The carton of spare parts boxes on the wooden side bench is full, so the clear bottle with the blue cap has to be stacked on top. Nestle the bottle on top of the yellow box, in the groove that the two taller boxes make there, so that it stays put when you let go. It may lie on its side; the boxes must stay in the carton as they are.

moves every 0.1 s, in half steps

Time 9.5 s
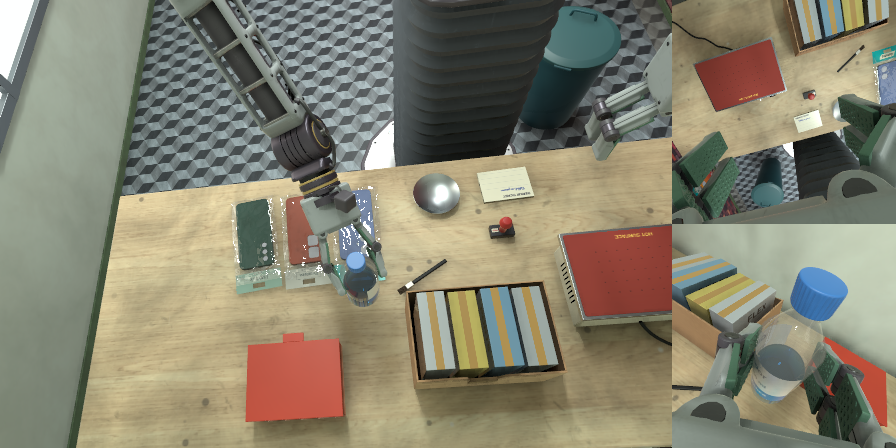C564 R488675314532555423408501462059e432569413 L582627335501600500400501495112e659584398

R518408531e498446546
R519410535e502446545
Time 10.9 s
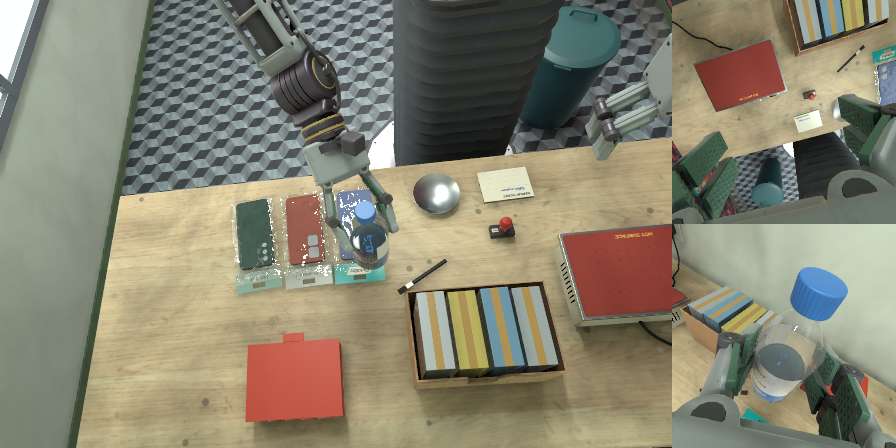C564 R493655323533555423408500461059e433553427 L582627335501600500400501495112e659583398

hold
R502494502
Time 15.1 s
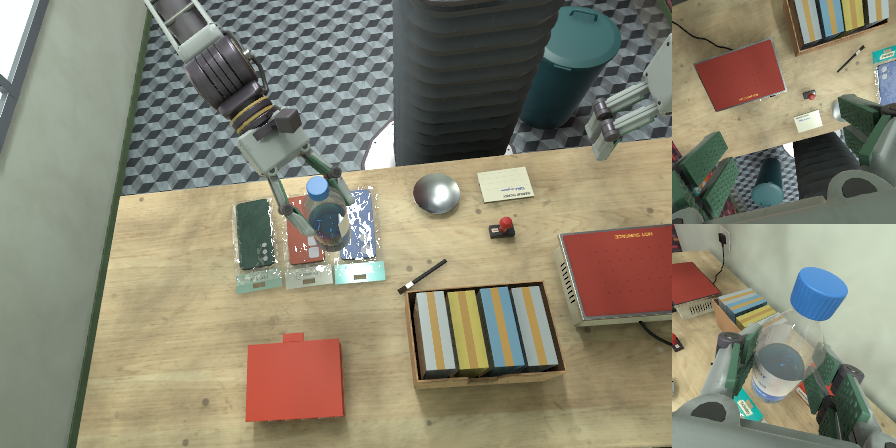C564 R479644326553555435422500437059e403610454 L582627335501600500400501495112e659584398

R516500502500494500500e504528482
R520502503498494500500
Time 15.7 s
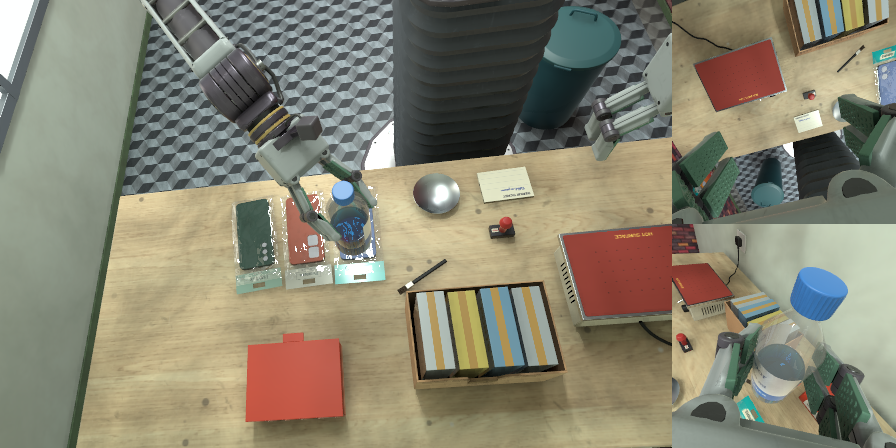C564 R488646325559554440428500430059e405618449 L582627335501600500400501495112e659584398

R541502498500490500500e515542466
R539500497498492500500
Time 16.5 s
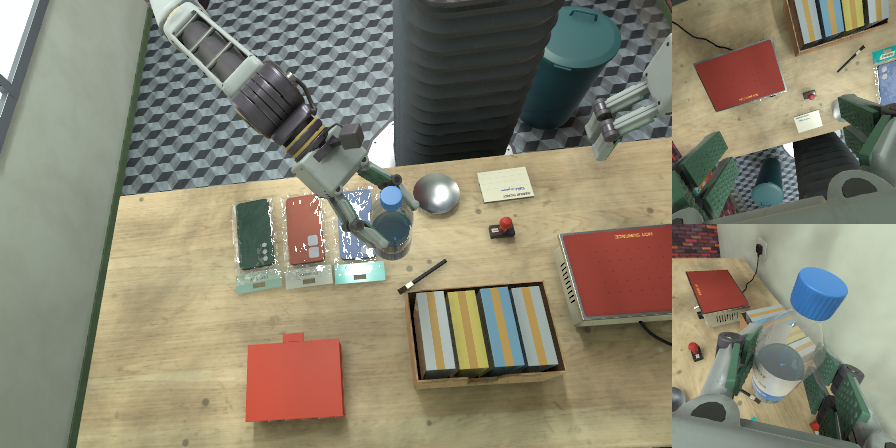C564 R502647323565555447437500423059e410631438 L582627335501600500400501495112e659584398

R524496499500496500500
R520494501498496500500
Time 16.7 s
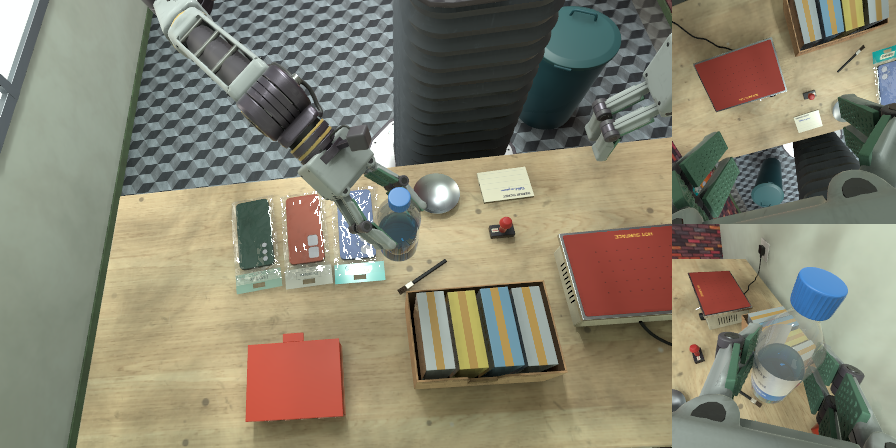C564 R504647322566555448438500422059e412632436 L582627334501600500400501495112e659584398

R518494500
R516494502500498500500
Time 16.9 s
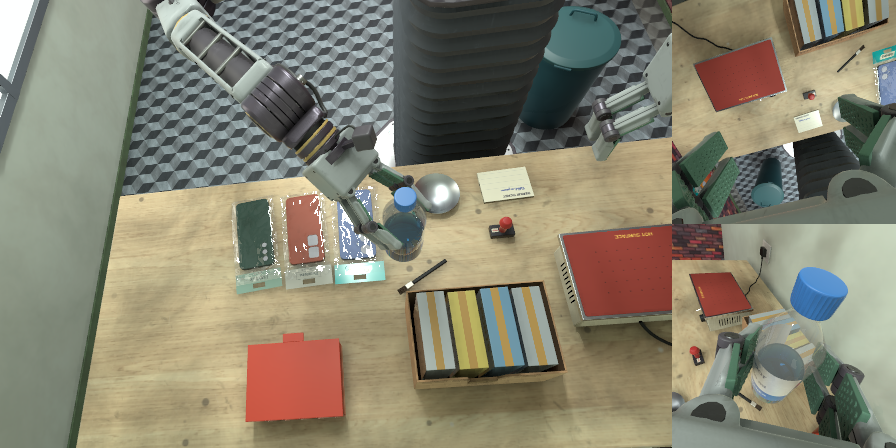C564 R506647322566554448438500421059e412633435 L582627335501600500400501495112e659584398

R512494502
R508494501
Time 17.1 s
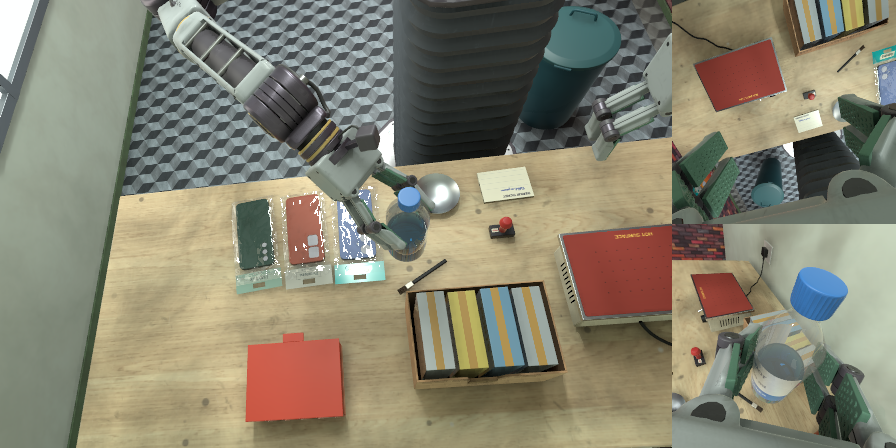C564 R507647322566555449439500421059e413634434 L582627335501600500400501495112e659584398

hold
hold
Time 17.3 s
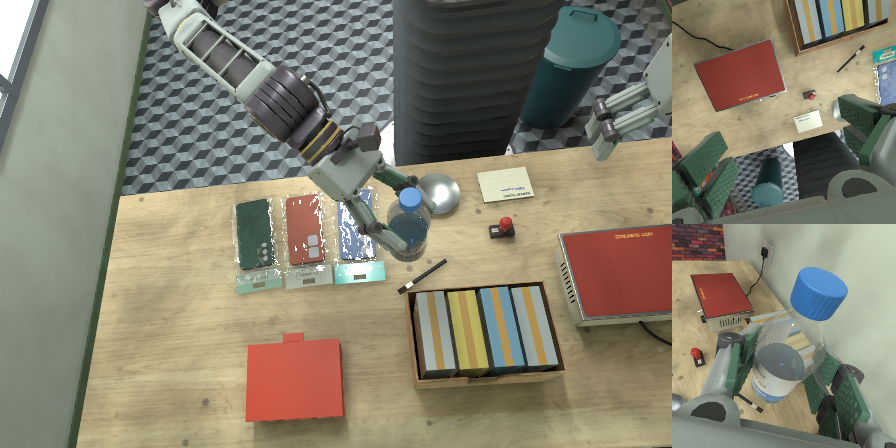C564 R507647322566555449439500421059e413634433 L582627334501600500400501495112e659584398

R508496497495492507500
R516498490492484517500
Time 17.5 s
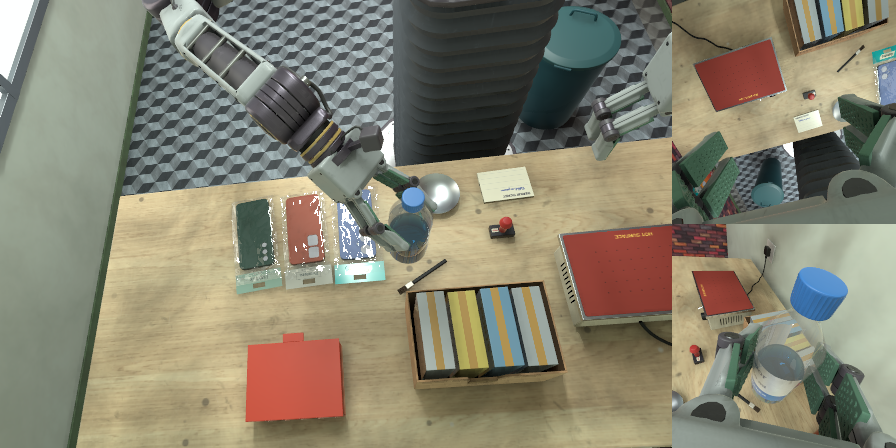C564 R508647321566556450442496418059e414634432 L582627335501600500400501495112e659584398

R520502487489478521500
R520502489487476522500
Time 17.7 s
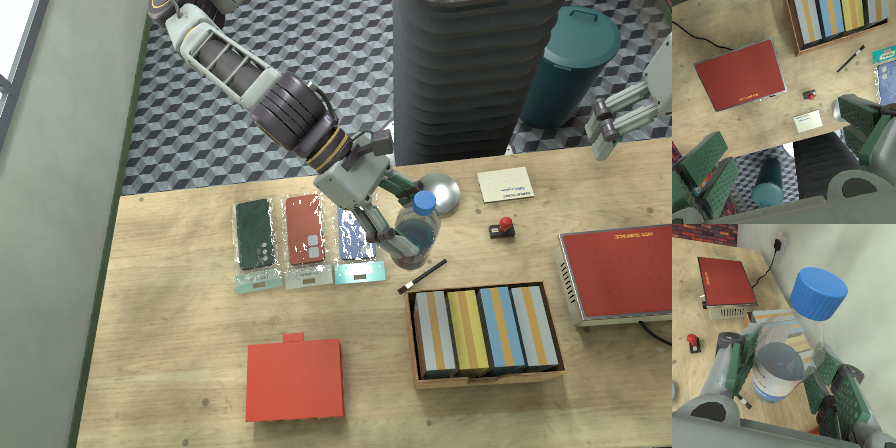C564 R510648319566559454451488414059e417636428 L582627334501600500400501495112e659584398

R518500488487476524500
R516500488486474526500
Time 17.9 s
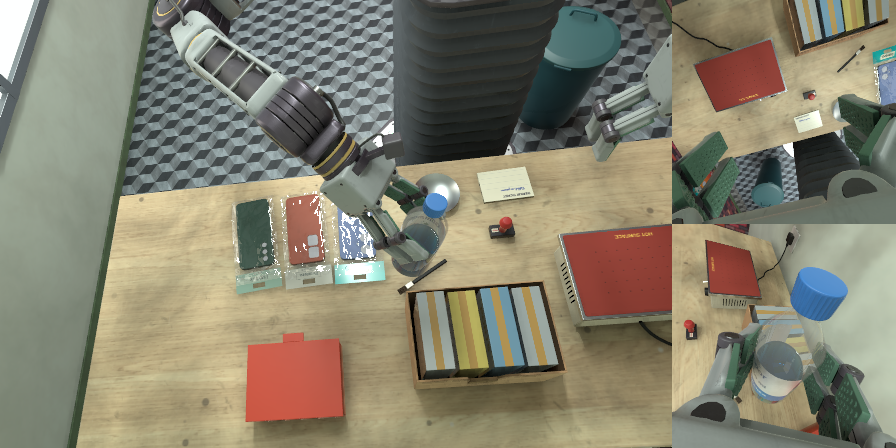C564 R512648317564563457461479410059e419637424 L582627334501600500400501495112e659584398

R517500490486474526500
R517502490486476526500
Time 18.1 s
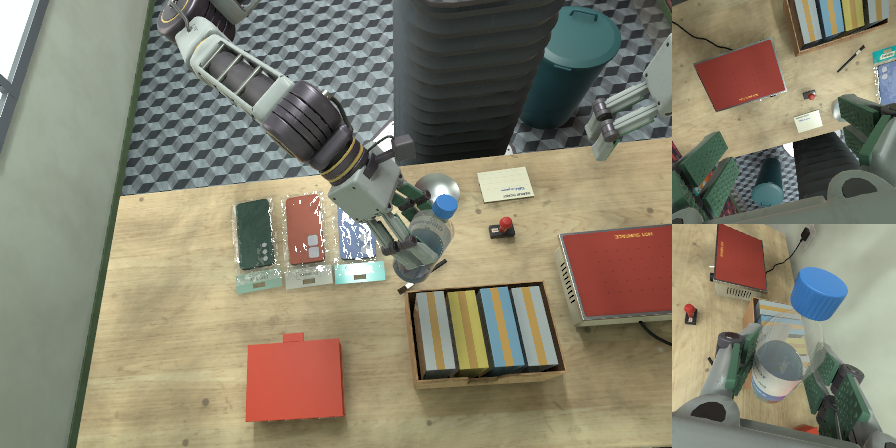C564 R513649316562568460472471408059e422637420 L582627335501600500400501495112e659584398

R516502488487476524500
R518502488487474524500
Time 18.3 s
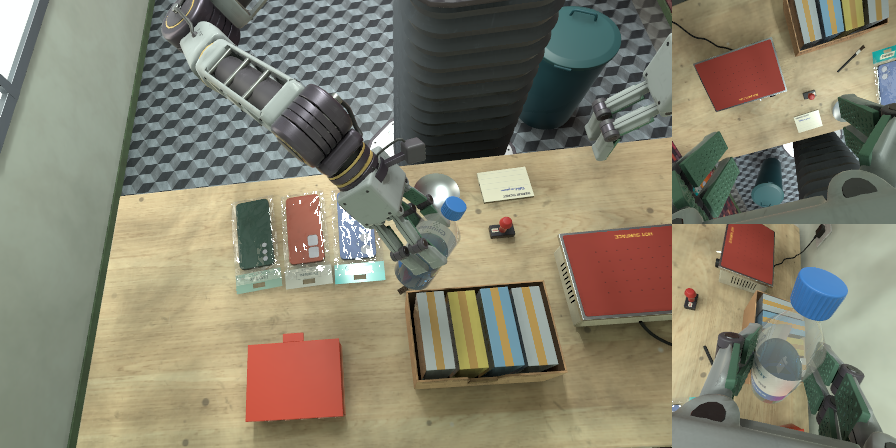C564 R515649314559571462484465408059e424637416 L582627335501600500400501495112e659584398

R516502486486474526500
R518504488486474526500
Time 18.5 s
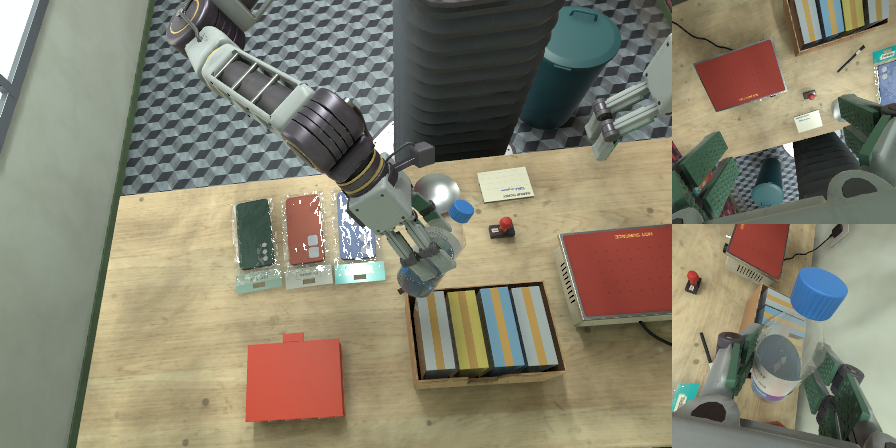C564 R517650312556575465497459409059e427636412 L582627334501600500400501495112e659584398

R516504488487476524500
R516504488487476524500
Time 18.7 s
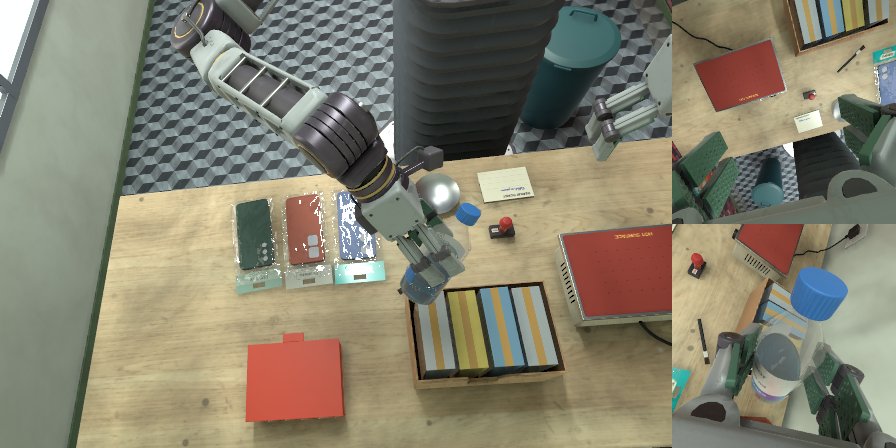C564 R518651311552578466509455411059e430635409 L582627334501600500400501495112e659584398

R516502490486474526500
R516502490486474526500
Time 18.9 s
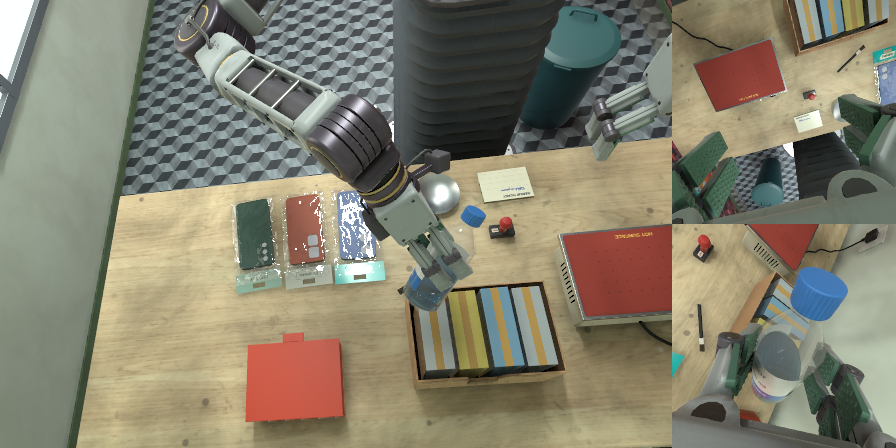C564 R520652309547582467523452415059e433634406 L582627335501600500400501495112e659584398

R516506488486474526500
R516506488487476524500
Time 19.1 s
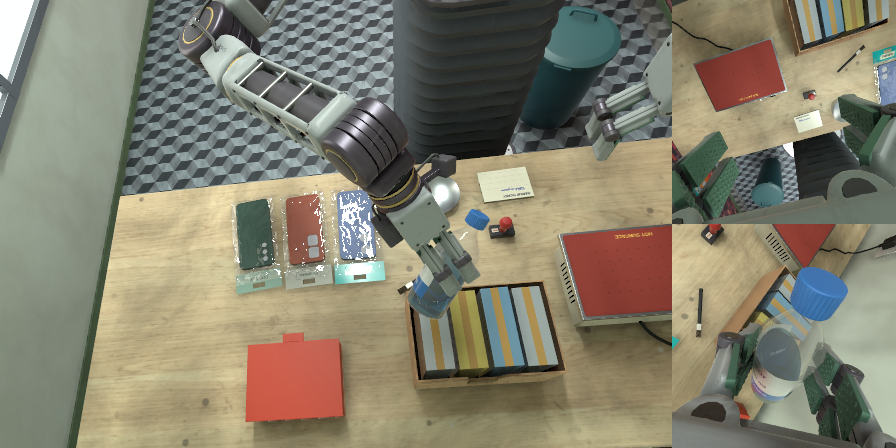C564 R521653307543584467536451421059e436633403 L582627335501600500400501495112e659584398

R516504488487476524500
R514506490486474526500
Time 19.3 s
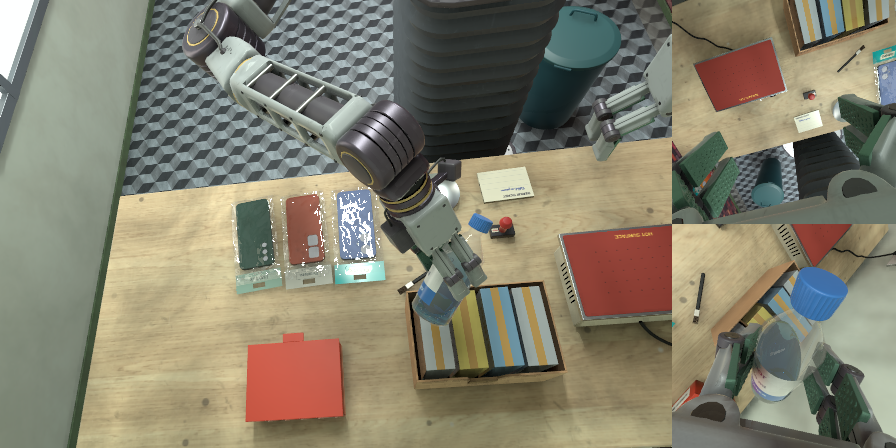C564 R523654306538586467548451427059e438632400 L582627334501600500400501495112e659584398

R514508490486474526500
R514508490485476524500
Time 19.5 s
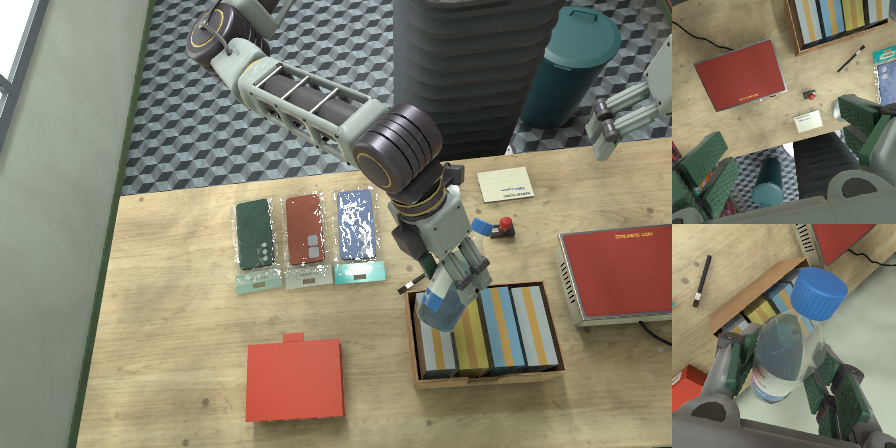C564 R524656304533588466559453435059e441631398 L582627335501600500400501495112e659584398

R516508490485474524500
R512508489486474526500
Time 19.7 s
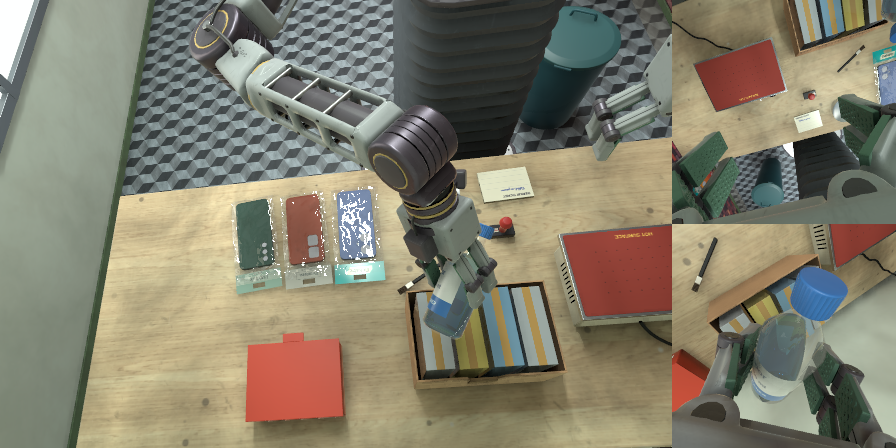C564 R526657303528589464570456444059e443630396 L582627335501600500400501495112e659584398

R512508489486474526500
R513510492487476524500
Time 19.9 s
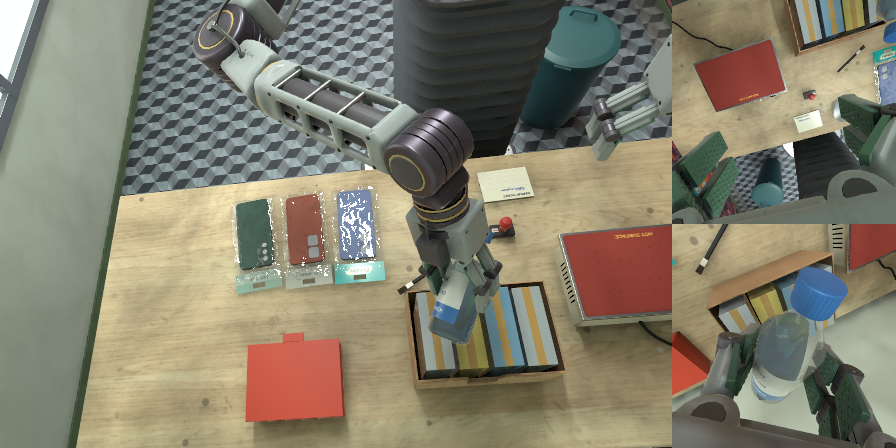C564 R527659301523590462579461453059e445629395 L582627335501600500400501495112e659584398

R513510492487476524500
R511510491487474524500
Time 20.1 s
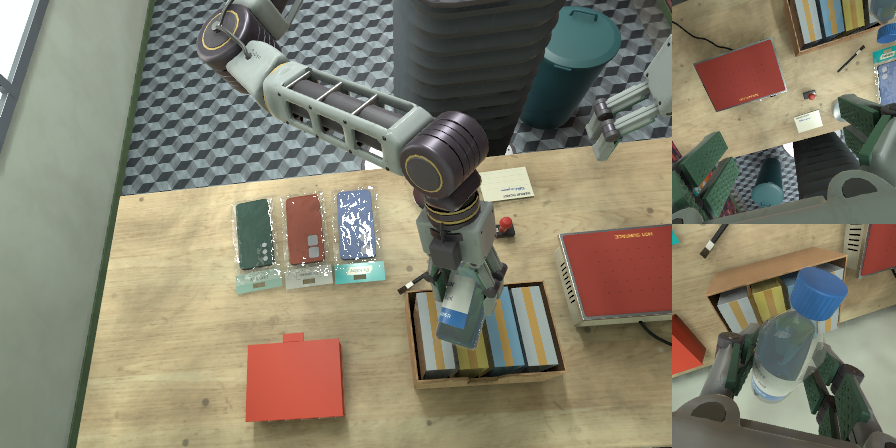C564 R528661300518590460586466463059e447628393 L582627335501600500400501495112e659584398

R509510491487474524500
R509512493486474526500
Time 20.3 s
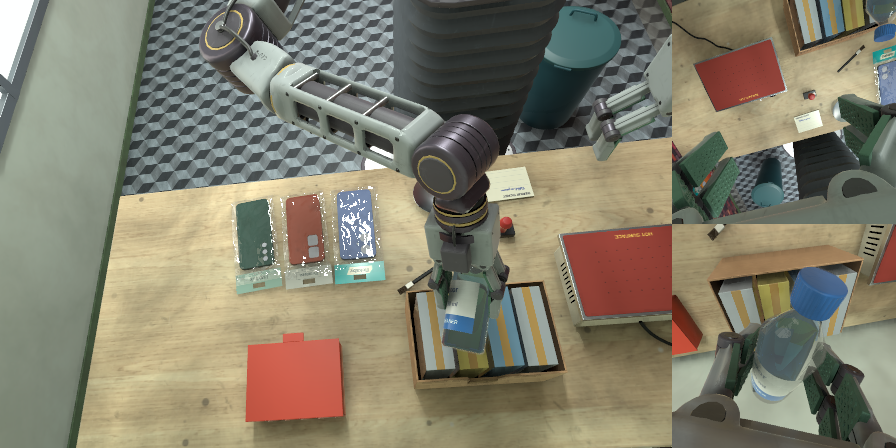C564 R529662299514589457593473474059e448627392 L582627335501600500400501495112e659584398

R509514493486476526500
R509514493485476524500
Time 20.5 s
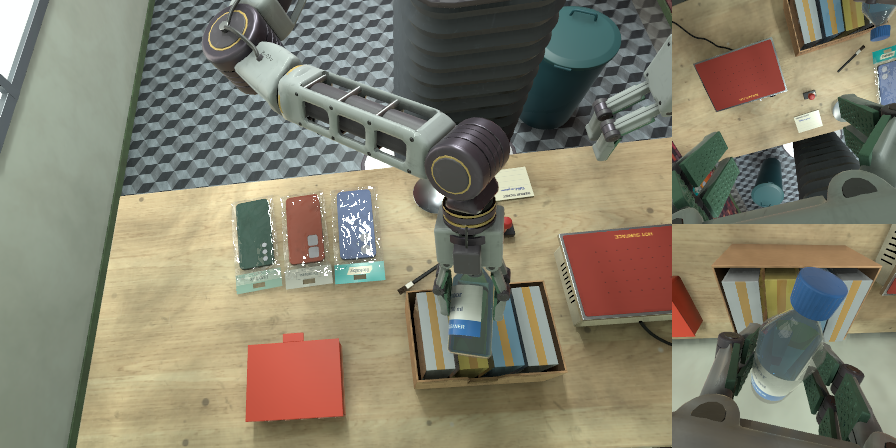C564 R530664298509588454597482484059e450626391 L582627335501600500400501495112e659584398

R509514495485474524500
R506514497487474524500
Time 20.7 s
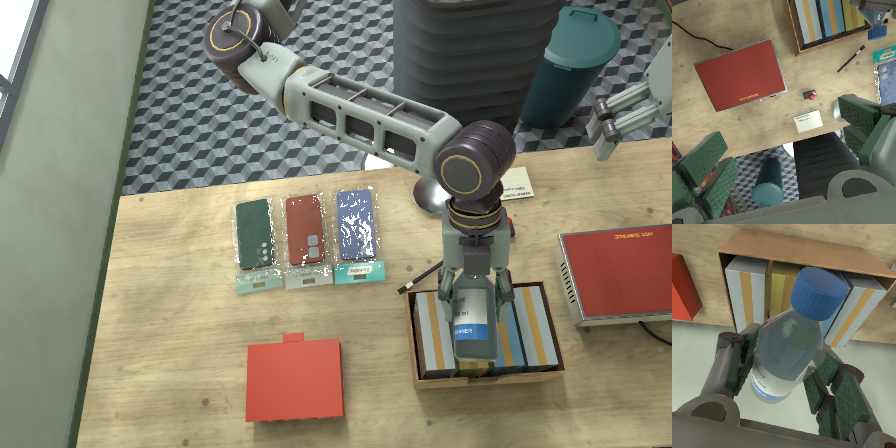C564 R531667297506586449599490494059e450626391 L582627335501600500400501495112e659584398

R506516497489480521500
R506516497492484515500
